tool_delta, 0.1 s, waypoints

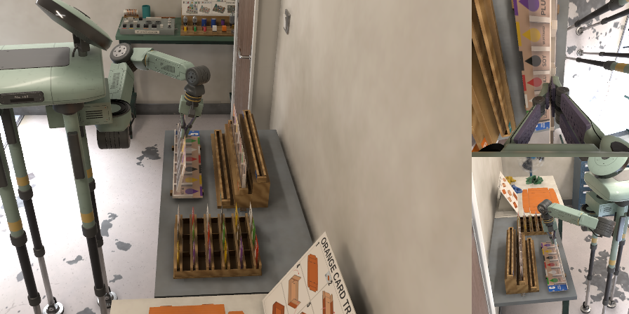R -158 948 1640, -21 98 -1, -97 -21 -9, 1. Base. Camera 1108, 2 54 84, 100 -4 0

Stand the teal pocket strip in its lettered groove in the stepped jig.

R500490497499500500499 B500500500
